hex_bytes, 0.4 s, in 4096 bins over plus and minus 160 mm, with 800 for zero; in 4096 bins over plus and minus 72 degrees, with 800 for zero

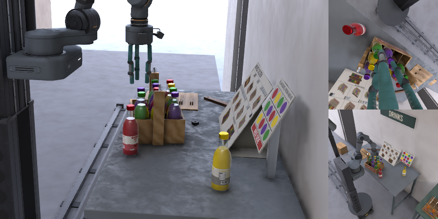R -83 424 1653, 0 100 1, -96 0 28, 50. Base. Camera 660, 1 31 95, 100 -3 0

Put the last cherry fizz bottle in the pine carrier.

D3675C8578008008009C3800800800
